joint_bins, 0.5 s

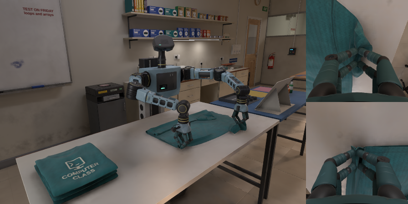R joints 88 39 -102 77 -89 77 31, 555 -226 806, 0 0 -100, -99 -11 0, 0, tips 19 -10 129, 19 7 127, -19 8 128, -19 -9 128. L joints 94 36 -110 66 -80 76 34, 585 264 830, 0 0 -100, 99 10 0, 0, tips 18 9 129, 19 -6 128, -19 -7 128, -19 8 129. Torso joints 623. Base. Camera 1314 -923 1346, -80 53 -27, 56 83 -3

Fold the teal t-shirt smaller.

134 136 129 143 128 133 134 0 128 128 128 128 128 128 128 128 128 128 128 128 147 151 130 173 126 140 149 0 128 128 128 128 128 128 128 128 128 128 128 128 128 128 128 128
